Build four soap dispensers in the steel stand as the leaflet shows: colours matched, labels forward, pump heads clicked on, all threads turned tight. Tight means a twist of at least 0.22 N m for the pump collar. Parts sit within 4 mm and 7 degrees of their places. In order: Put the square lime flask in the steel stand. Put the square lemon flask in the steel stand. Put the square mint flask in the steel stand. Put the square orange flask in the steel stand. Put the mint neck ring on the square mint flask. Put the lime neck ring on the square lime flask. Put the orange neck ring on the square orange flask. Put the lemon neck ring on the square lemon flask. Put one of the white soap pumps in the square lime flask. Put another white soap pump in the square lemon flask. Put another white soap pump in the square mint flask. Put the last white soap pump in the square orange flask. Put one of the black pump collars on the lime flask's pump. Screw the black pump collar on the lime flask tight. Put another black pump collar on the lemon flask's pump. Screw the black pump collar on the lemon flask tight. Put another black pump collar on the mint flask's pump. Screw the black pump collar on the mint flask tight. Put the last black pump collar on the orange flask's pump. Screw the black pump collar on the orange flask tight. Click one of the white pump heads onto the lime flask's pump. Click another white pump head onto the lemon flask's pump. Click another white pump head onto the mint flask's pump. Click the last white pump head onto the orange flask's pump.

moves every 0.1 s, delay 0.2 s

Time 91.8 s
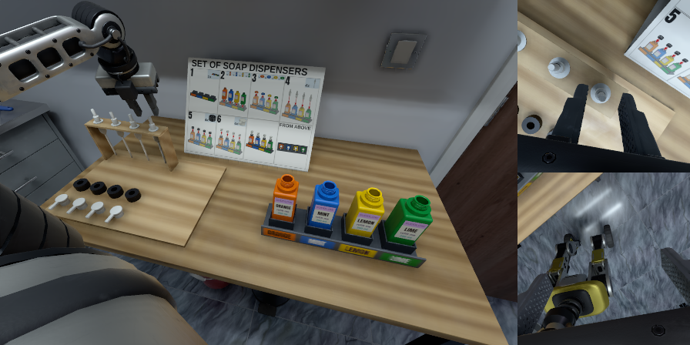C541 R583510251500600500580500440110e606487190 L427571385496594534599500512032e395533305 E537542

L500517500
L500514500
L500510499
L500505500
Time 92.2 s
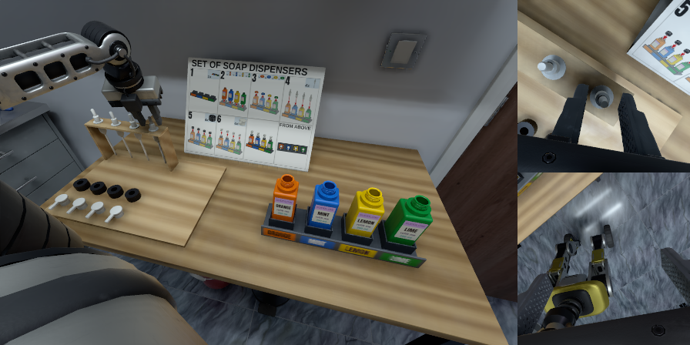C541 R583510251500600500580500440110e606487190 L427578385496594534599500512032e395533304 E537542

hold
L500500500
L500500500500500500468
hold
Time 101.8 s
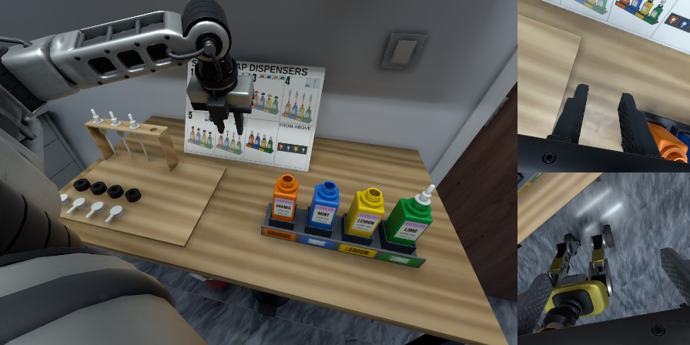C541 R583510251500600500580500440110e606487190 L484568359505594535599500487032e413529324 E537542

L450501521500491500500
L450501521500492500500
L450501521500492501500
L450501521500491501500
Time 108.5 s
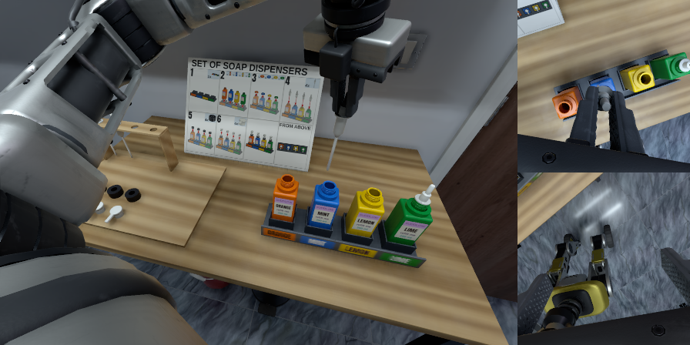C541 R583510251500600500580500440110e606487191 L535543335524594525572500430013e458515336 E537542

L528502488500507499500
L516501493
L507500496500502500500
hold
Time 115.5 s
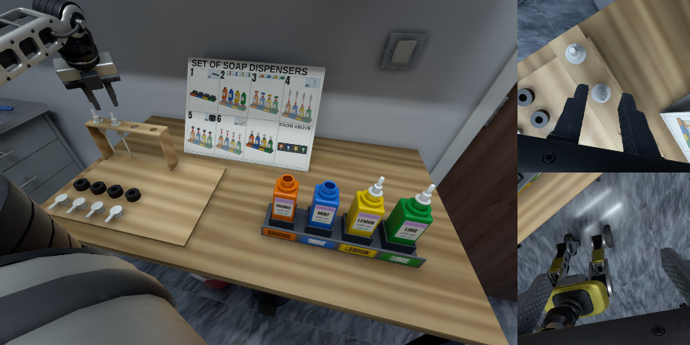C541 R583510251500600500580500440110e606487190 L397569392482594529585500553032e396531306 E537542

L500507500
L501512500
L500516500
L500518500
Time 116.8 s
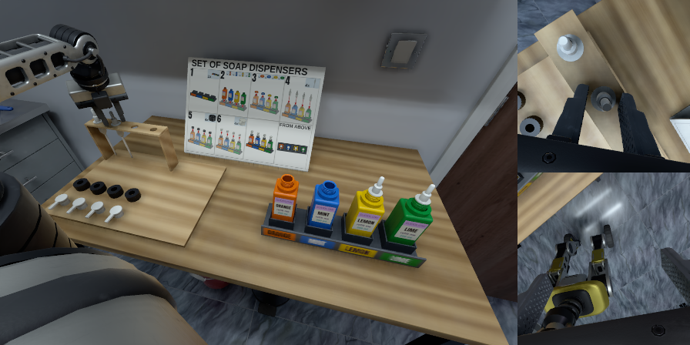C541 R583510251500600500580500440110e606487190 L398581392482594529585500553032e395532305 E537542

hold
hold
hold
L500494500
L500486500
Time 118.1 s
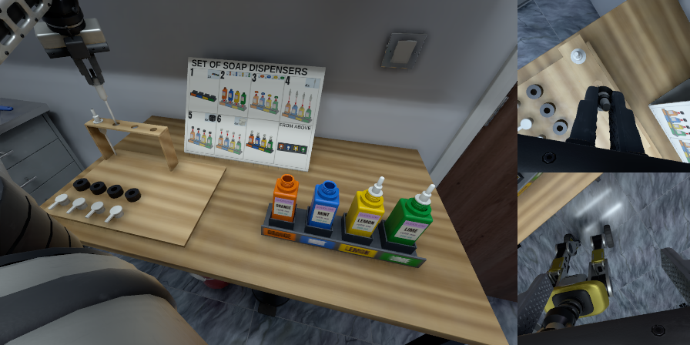C541 R583510251500600500580500440110e606487190 L398553392483594529585499553013e399530310 E537542

L537493484500512500500
L546498479500515500500
L550501478500516500500
L551501478499515499500
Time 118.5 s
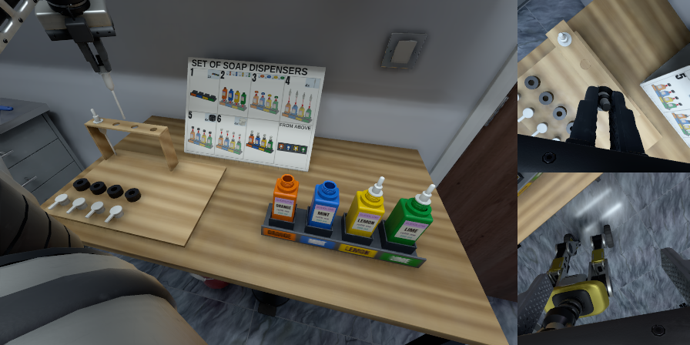C541 R583510251500600500580500440110e606487190 L411544386486594532592500540013e400530311 E537542

L551500478499515499500
L551500477499516499500
L551501477499516499500
L551501477499516500500
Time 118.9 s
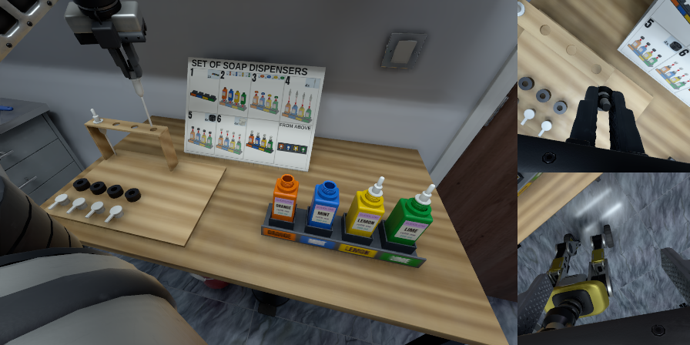C541 R583510251500600500580500440110e606487190 L431544377493594534598500520013e398530309 E537542

L551500478499516500500
Re500500499 L551500478500516499500e513494514
L551500477500516499500
L552499476500516499500
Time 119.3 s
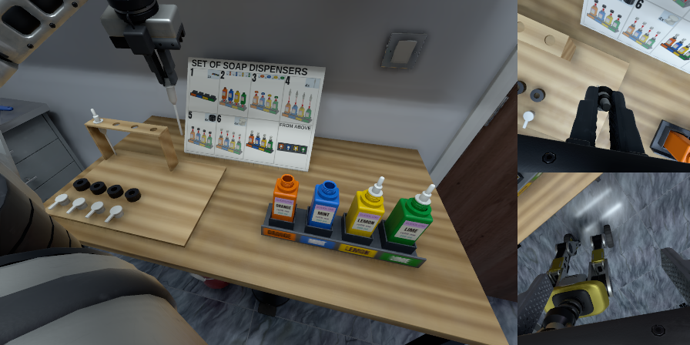C541 R583510251500600500580500440110e606487190 L456544366502594534600501493013e402529314 E537542

L551500477499515500500
L551499478499515500500
L550500477500516500500
L550500477500516499500e529489517
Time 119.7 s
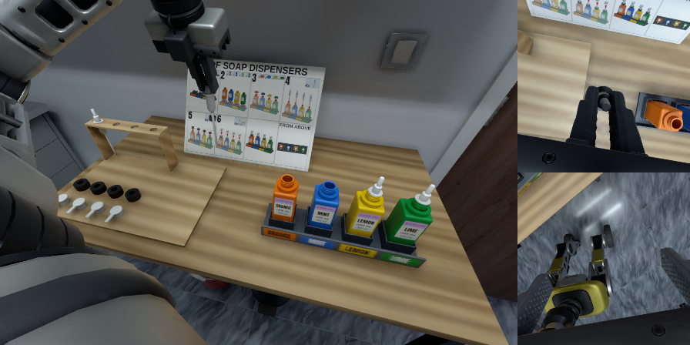C541 R583510251500600500580500440110e606487190 L476543357509594533596500472013e410526321 E537542

L550500477500516499500
L549499477500516500500
L543500479499516500500
L538500482499516499500
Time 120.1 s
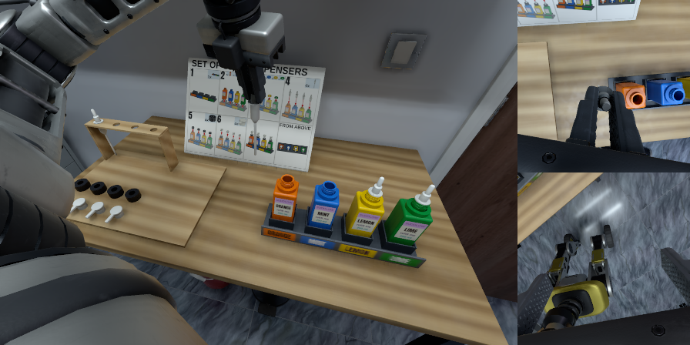C541 R583510251500600500580500440110e606487190 L501543346518594530585501447013e424522330 E537542

L541501481500514499500
L546502479500511500500
L545503479500510500500
L539503482500511499500
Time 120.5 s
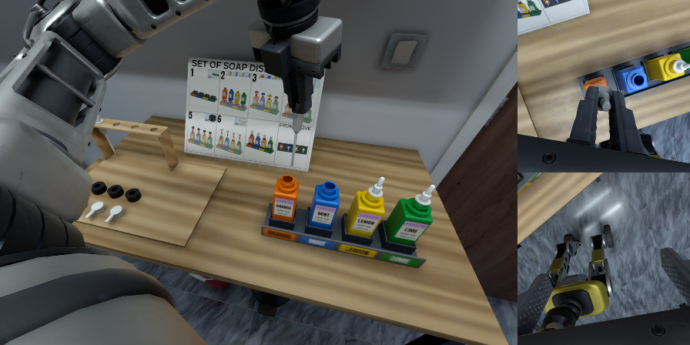C541 R583510251500600500580500440110e606487190 L520544337524594524571500430013e439520335 E537542

L527502487500508499500
L515501492500505500500e512496500
L507500497
hold
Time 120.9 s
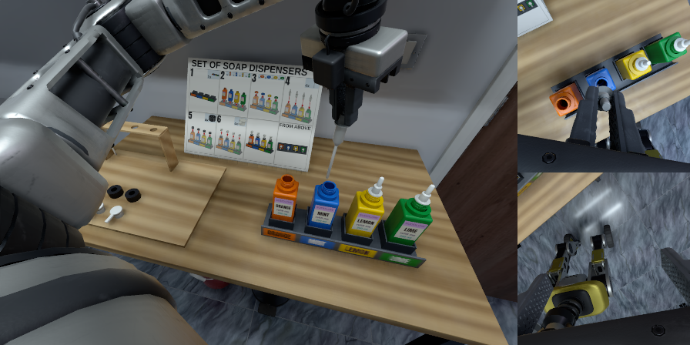C541 R583510251500600500580500440110e606487190 L535545330527594521561500421013e455519337 E537542

L500500500
hold
L500501500
L500505500501500499500
L499512500502500498500
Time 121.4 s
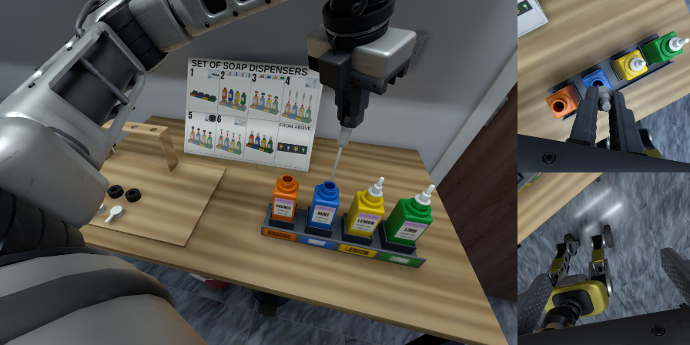C541 R583510251500600500580500440110e606487190 L536545330527594520560500420013e456518337 E537542

L499522500
L500530500
L500536501
L500538500
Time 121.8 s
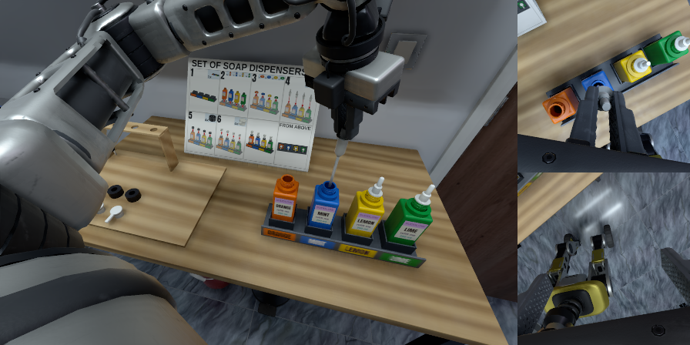C541 R583510251500600500580500440110e606487190 L536552330529593522560500420013e454521337 E537542

L500532499
L500523500
L500519500
L500518500
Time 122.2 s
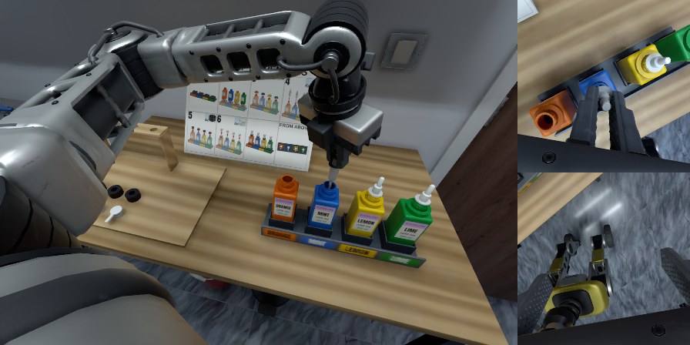C541 R583510251500600500580500440110e606487190 L536567330529593522560500420013e453528338 E537542

L500517500
L500517500
L500515500
L500512500
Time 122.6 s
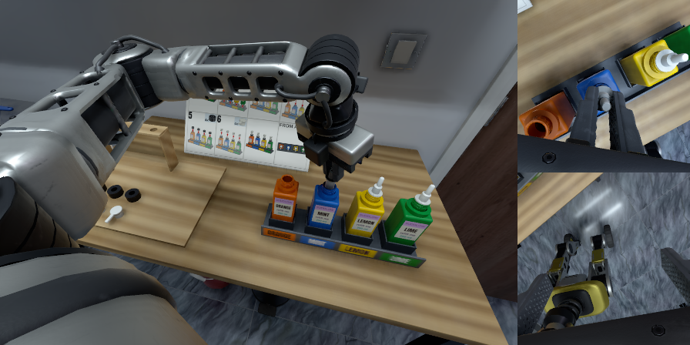C541 R583510251500600500580500440110e606487190 L536575330529593522560500420013e452532338 E537542

hold
L500502500
hold
hold
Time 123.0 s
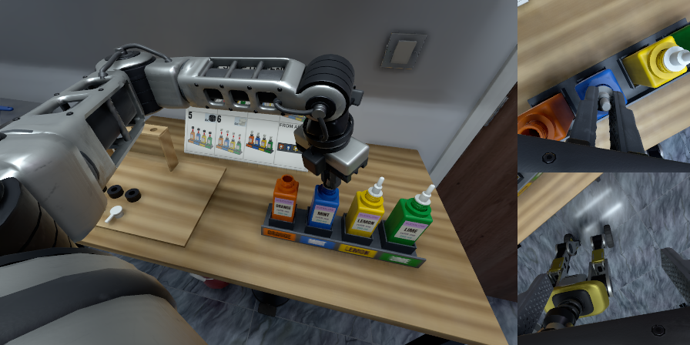C541 R583510251500600500580500440110e606487190 L536579330529593522560500420013e452534338 E537542

L500500500500500500519
hold
hold
L500500500
L500497500
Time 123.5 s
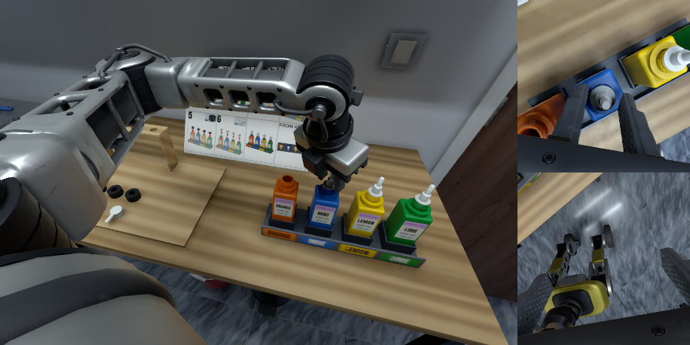C541 R583510251500600500580500440110e606487190 L536579330529593522560500420032e452534338 E537542

L500491500
L498481501
L495472502500499500500
L487474506500497500500
L477484511500496500500
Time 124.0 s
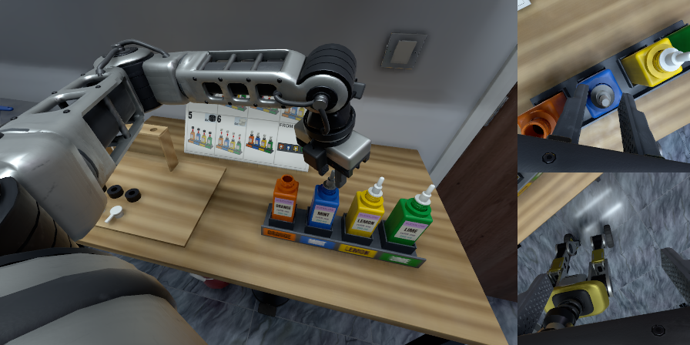C541 R583510251500600500580500440110e606487190 L536575330529593522560500420032e451532338 E537542

L470492514500493500500
L469497515499488501500
L466499516499485500500
L460500519500483500500e465499489
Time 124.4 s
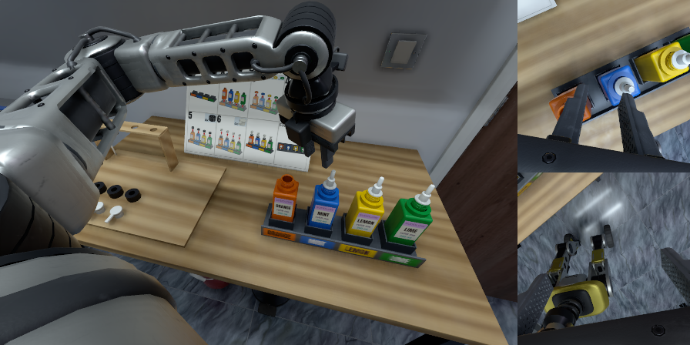C541 R583510251500600500580500440110e605487190 L528567333528593524564500423032e443529337 E537542

L453501521500482500500e461500485
L450502522500482500500e459502481
L449502523500482501500e458500478
L449501523500482501500e463501477
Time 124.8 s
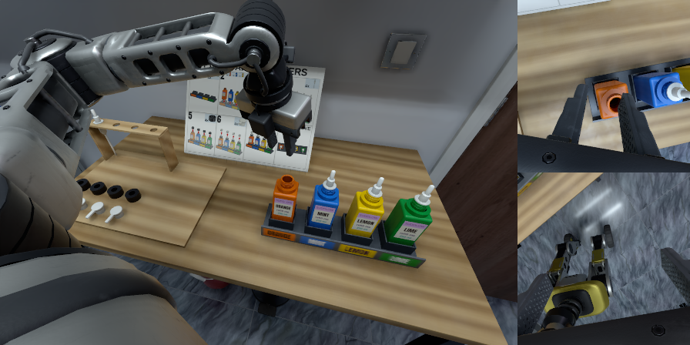C541 R583510251500600500580500440110e606487190 L509567342521593529582500443032e427530332 E537542

L449500523500483500500
L448501523500483500500
L448501523500482500500
L449501523500482501500
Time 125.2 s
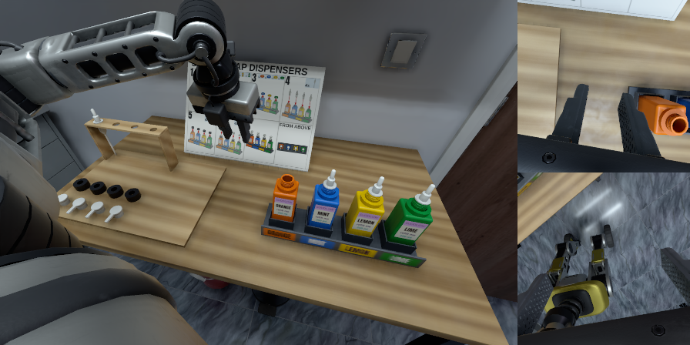C541 R583510251500600500580500440110e605487190 L489567351513593533594500465032e410530321 E537542

L449501523499482501500
L448501522499482500500
L448501522500482500500
L449501522500482501500
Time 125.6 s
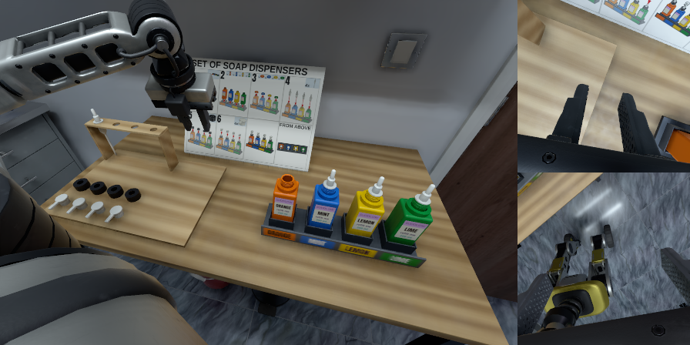C541 R583510251500600500580500440110e605487190 L463567362502594535600500495032e399531310 E537542

L449501522500483501500
L449501522500483500500
L448501522501482500500e495502494
L449501522501482500500e498502498
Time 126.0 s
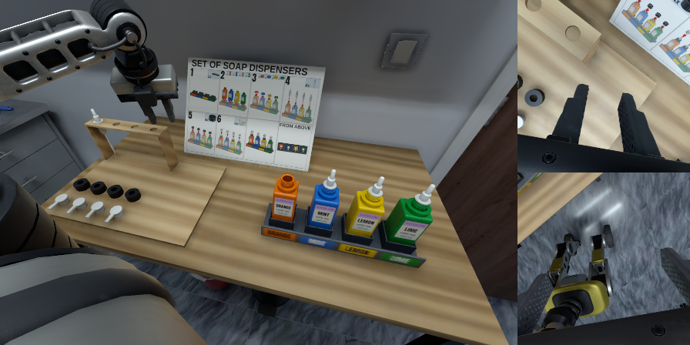C541 R583510251500600500580500440110e605487190 L440568372493594534598500522032e394531303 E537542

L449501522500482500500e501501502
L449501522500482501500e503500506
L449501522500482501500
L450501522500483501500
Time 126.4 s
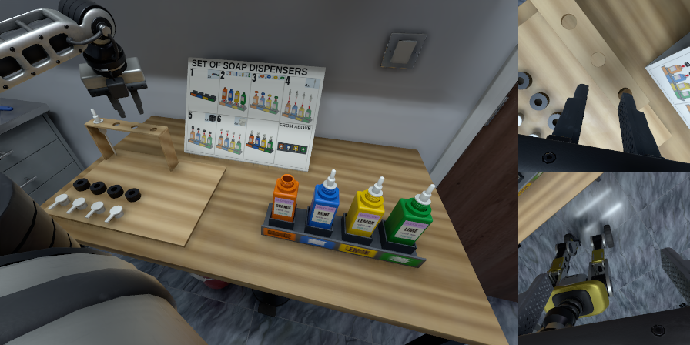C541 R583510251500600500580500440110e605487190 L417568381485594530588499548032e393531302 E537542

L452501521500484500500
L457500519501485500500
L466500515501488501500
L478500510500492501500
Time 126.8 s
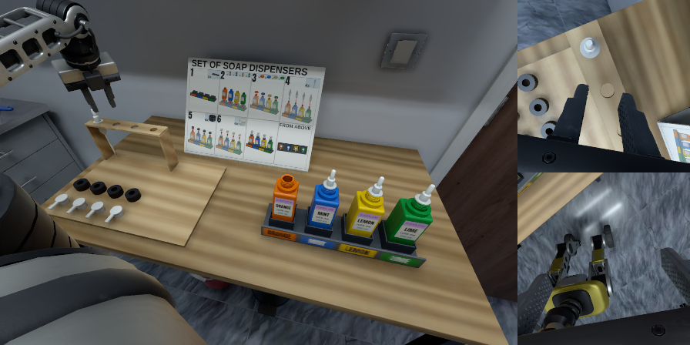C541 R583510251500600500580500440110e606487190 L394569391477594524572500569032e397531307 E537542

L489500506500496501500
hold
L500499501
hold
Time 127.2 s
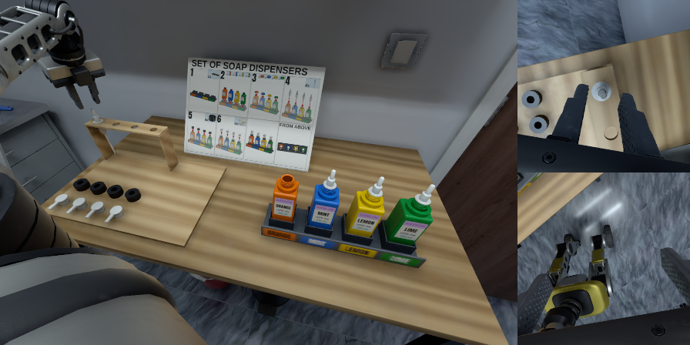C541 R583510251500600500580500440110e606487190 L383569395474594521562500578032e401531313 E537542

hold
L500503500
L500507500
L500512500
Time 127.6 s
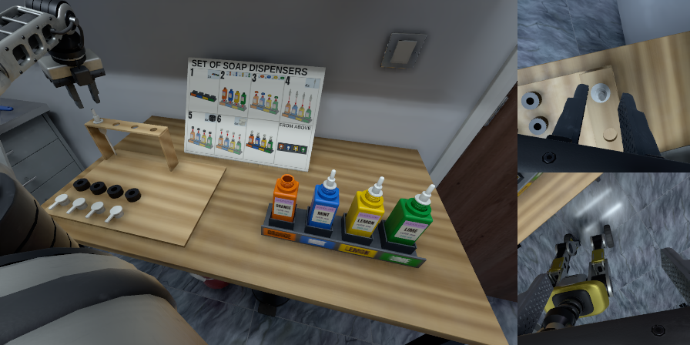C541 R583510251500600500580500440110e606487190 L383569395473594521562500578032e402531313 E537542

L501516500
L501518500
L500517500
L500514500
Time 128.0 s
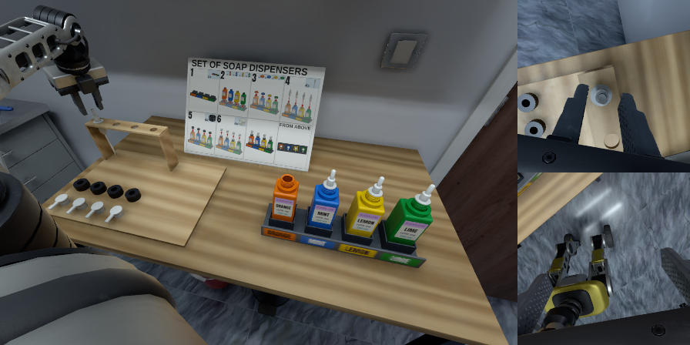C541 R583510251500600500580500440110e606487190 L383574395473594521562500578032e401531312 E537542

L500510500
L500505500
hold
hold
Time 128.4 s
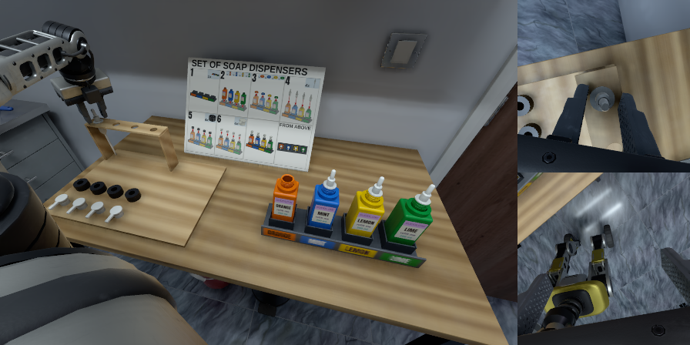C541 R583510251500600500580500440110e606487190 L383580395473594521562500578032e400532312 E537542

L500500500500499500468
hold
hold
hold
hold
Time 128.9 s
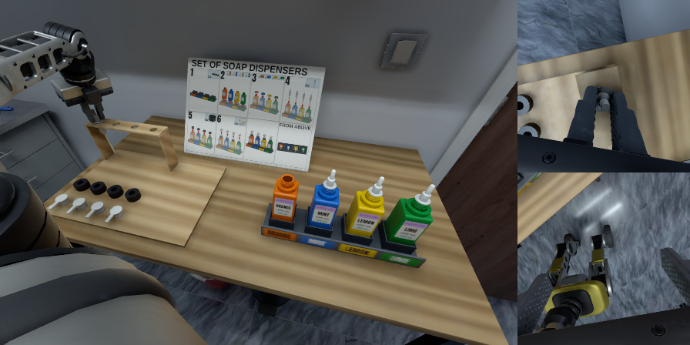C541 R583510251500600500580500440110e606487190 L383581395473594521562500579013e400532312 E537542

hold
L500493500
L500485500
L500473500
L500461500
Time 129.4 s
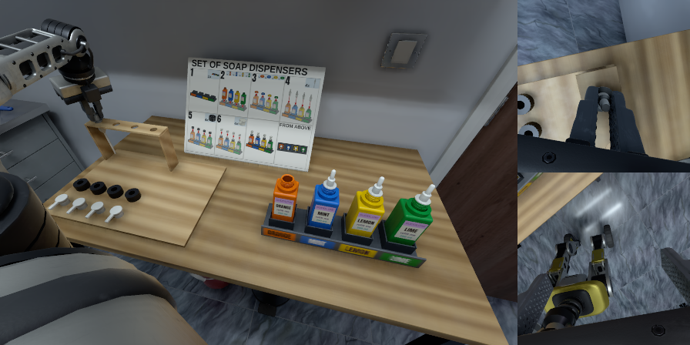C541 R583510251500600500580500440110e606487190 L383578395473594521562500579013e401532312 E537542

L500452500
L501449500
L503452499
L506458497500501500500
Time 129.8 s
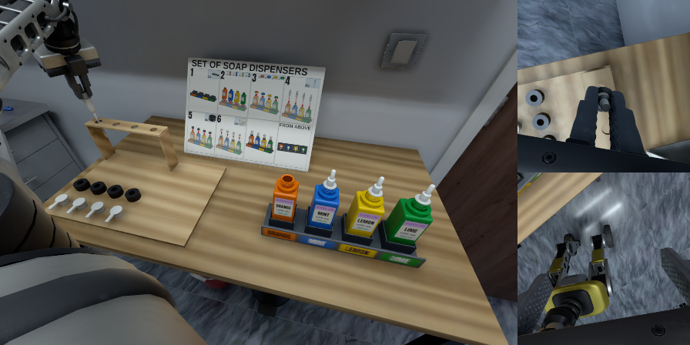C541 R583510251500600500580500440110e606487190 L383560395474594521562500579013e403530314 E537542

L513472494500505500500
L522486491500510501500
L532495486500515501500
L542499481500517500500
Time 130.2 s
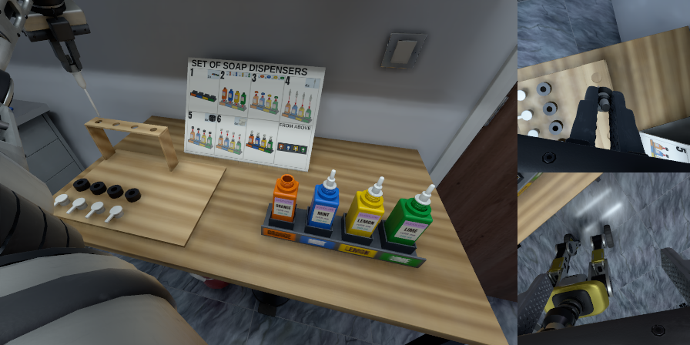C541 R583510251500600500580500440110e605487190 L387545393475594523566500575013e407527318 E537542

L547501479500518499500
L548502478499519499500
L547502478499519499500
L547501479499519499500
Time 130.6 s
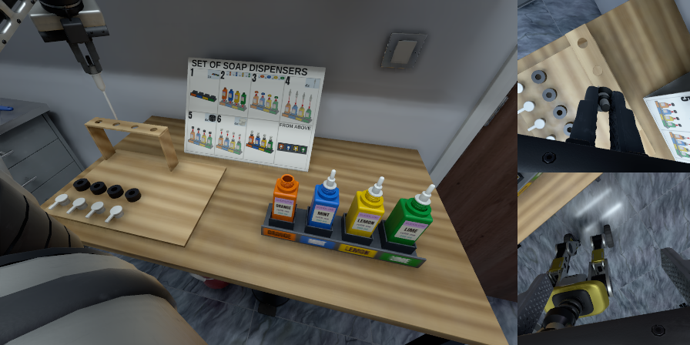C541 R583510251500600500580500440110e605487190 L406544385480593530583500556013e400530311 E537542

L548501479499519499500
L548501479499519499500
L548501479499519499500
L549500478500519499500
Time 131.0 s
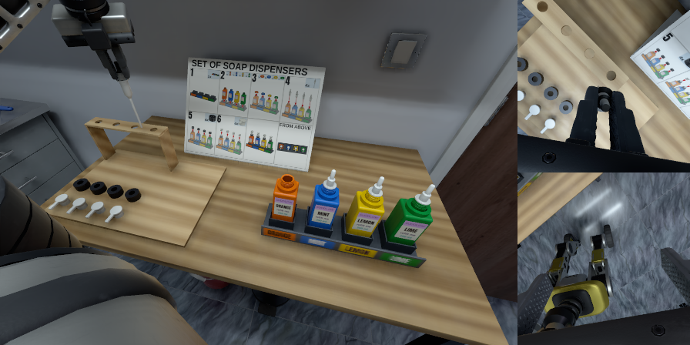C541 R583510251500600500580500440110e606487190 L424544377488594533594500533013e397530307 E537542

L549500478500519500500
L548501478499519500500
L548501478499519499500
L548501478500519499500
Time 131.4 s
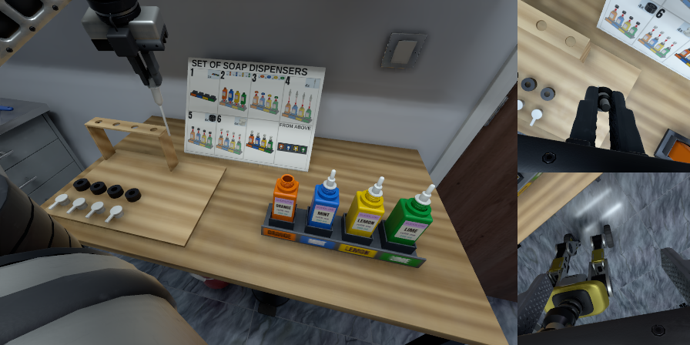C541 R583510251500600500580500440110e606487190 L448544366499594535600501501013e398530309 E537542

Re500500501 L547501478500519500500e514495515
L547500478499519500500
L548499478499519499500
L547501477499519500500
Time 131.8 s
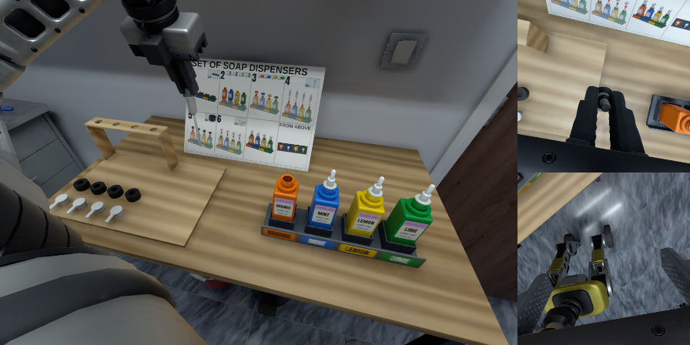C541 R583510251500600500580500440110e606487190 L466545358508594534597501476013e404529315 E537542

L547500478500519500500
L547500478500519499500
L546500477500519499500e529492517
L546500477500518500500e531489516
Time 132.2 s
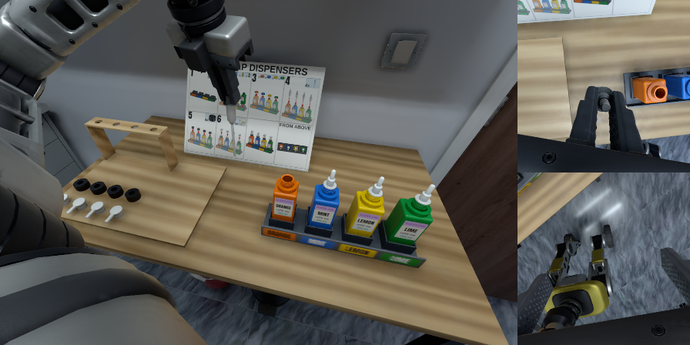C541 R583510251500600500580500440110e606487190 L487544348517594530586501449013e414526324 E537542

L542500479500517500500e531491514
L537500482500515500500e529495512
L526500488500510499500
L515500493500506499500
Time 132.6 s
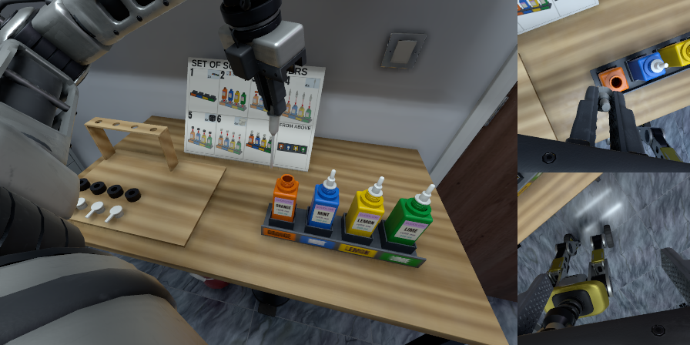C541 R583510251500600500580500440110e605487191 L509545337525594523566501425013e428522332 E537542

L507500496
L502500499500501500500
L500500500
hold
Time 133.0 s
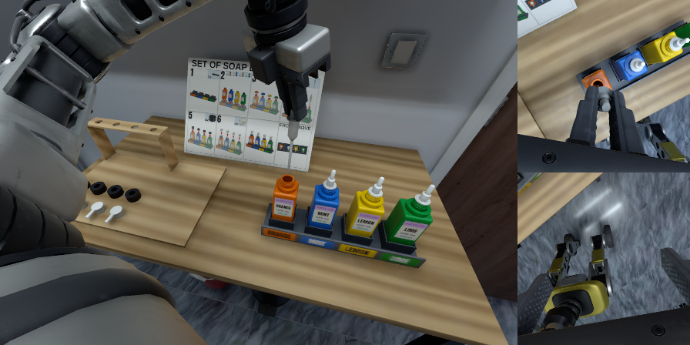C541 R583510251500600500580500440110e606487190 L515545334528594521560500420013e435521334 E537542

L500501500
L500505500
L500512500501500499500
L500522501
L500531501
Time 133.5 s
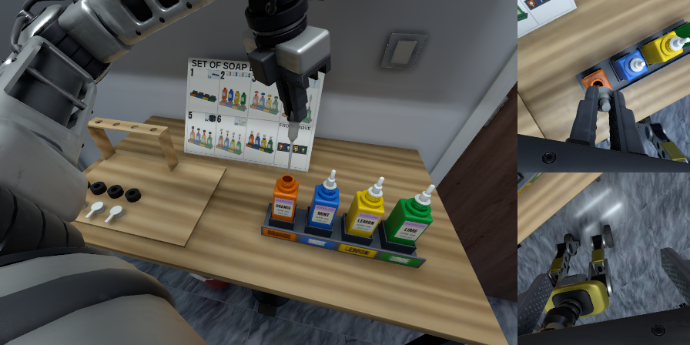C541 R583510251500600500580500440110e606487190 L515546334527594521560500420013e435522334 E537542

L500536501
L500537500
L500531500
L500523500
